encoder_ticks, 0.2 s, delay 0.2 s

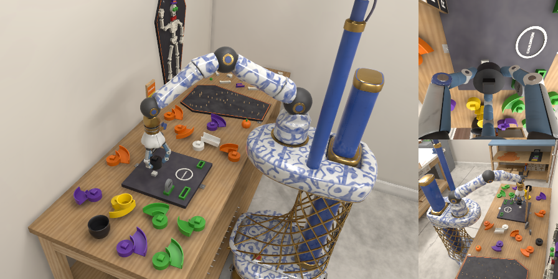R joints -17 57 30 72 -29 59 -100, 538 316 100, -1 -1 -100, -87 49 1, 49, tips 0 -31 146, 28 16 146, -29 17 146. Torso joints 577. Base. Camera -29 1229 999, 28 -75 -59, -92 -38 5
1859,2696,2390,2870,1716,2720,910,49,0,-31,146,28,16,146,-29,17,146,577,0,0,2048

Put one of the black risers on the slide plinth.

1853,2737,2375,2852,1704,2689,914,34,0,-5,135,-5,-2,128,5,-2,128,577,0,0,2048
